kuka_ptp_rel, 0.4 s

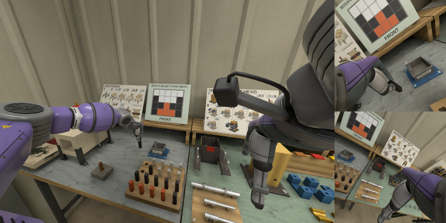R joints 151 29 -82 125 -93 97 -84, 409 -17 1103, 0 0 -100, 100 0 0, 96, tips 15 -12 123, 21 106 124, 4 106 125, -13 107 122. L joints -39 115 51 75 81 -37 35, 621 483 887, 4 1 -100, -96 -27 -4, 2, tips 13 -34 124, 17 -57 125, 6 -44 68, -10 -40 60. Torso joints 360. Base. Camera 188 46 1280, 82 46 -34, 49 -87 0

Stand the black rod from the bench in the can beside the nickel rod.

R: PTP_REL {A1 -0.01, A2 -0.03, A3 -0.02, A4 -0.05, A5 -0.02, A6 -0.01, A7 -0.02}
L: PTP_REL {A1 1.84, A2 10.12, A3 -1.02, A4 -0.50, A5 -7.52, A6 -5.12, A7 12.75}
L: GRIP(0.0)
L: SET_thumb({thumb_x 1.0, thumb_y -0.5, thumb_z 0.5})
L: SET_middle({middle_x 0.0, middle_y -0.1, middle_z -2.3})
L: SET_ring({ring_x 0.0, ring_y -1.0, ring_z -2.3})
